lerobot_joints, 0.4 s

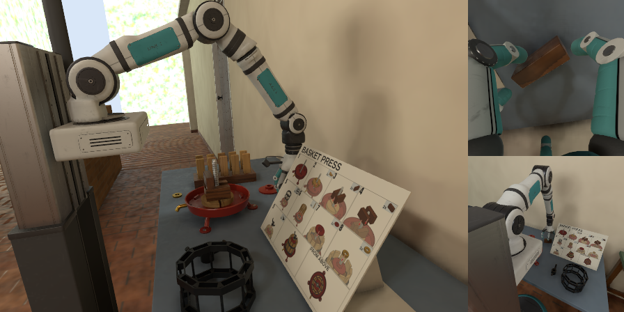R joints -4 61 85 0 34 -18, 646 45 64, 0 -1 -100, 92 39 0, 158, tips 0 -49 145, 57 -18 147, 68 94 130, -69 95 129, -57 -18 147. Torso joints 785. Base. Camera 257 -853 470, 19 95 -26, 97 -21 -7
{"j1.pos": -4.4, "j2.pos": 60.7, "j3.pos": 85.4, "j4.pos": -0.5, "j5.pos": 33.6, "j6.pos": -17.9, "grip.pos": 100, "thumb_x.pos": 0.0, "thumb_y.pos": -49.1, "thumb_z.pos": 144.7, "index_x.pos": 56.8, "index_y.pos": -18.3, "index_z.pos": 146.6, "middle_x.pos": 68.4, "middle_y.pos": 94.2, "middle_z.pos": 129.9, "ring_x.pos": -68.7, "ring_y.pos": 94.7, "ring_z.pos": 129.4, "little_x.pos": -57.2, "little_y.pos": -18.3, "little_z.pos": 147.1, "t1.pos": 785.3, "forward.pos": 0.0, "left.pos": 0.0, "turn_left.pos": 0.0}

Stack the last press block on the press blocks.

{"j1.pos": -4.4, "j2.pos": 63.8, "j3.pos": 83.7, "j4.pos": -0.5, "j5.pos": 32.1, "j6.pos": -17.8, "grip.pos": 100, "thumb_x.pos": 0.0, "thumb_y.pos": -49.2, "thumb_z.pos": 144.7, "index_x.pos": 57.2, "index_y.pos": -18.6, "index_z.pos": 147.1, "middle_x.pos": 68.8, "middle_y.pos": 94.8, "middle_z.pos": 129.2, "ring_x.pos": -69.4, "ring_y.pos": 94.5, "ring_z.pos": 130.0, "little_x.pos": -57.3, "little_y.pos": -17.9, "little_z.pos": 147.1, "t1.pos": 785.4, "forward.pos": 0.0, "left.pos": 0.0, "turn_left.pos": 0.0}
